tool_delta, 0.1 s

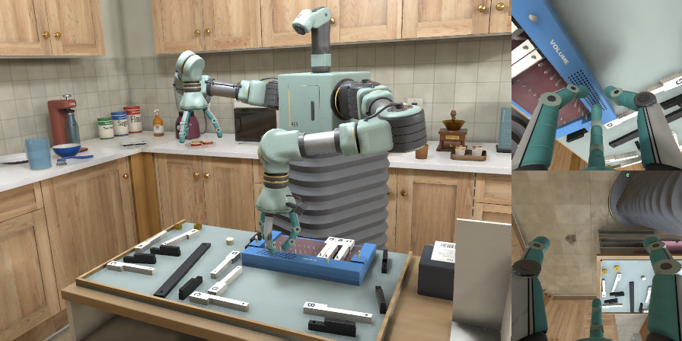R -216 228 1515, 0 100 0, 56 0 -83, 142, tips 0 -82 147, 71 41 147, -71 41 147. L 31 426 1002, -4 100 -1, -41 -2 -91, 28, tips 0 22 147, 19 -11 147, -18 -11 146. Base. Camera 505, -1 23 97, 100 4 0

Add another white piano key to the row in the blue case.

R500500500500500500500 L476522502499501443501t500500500i500500500m500500500 B500500500
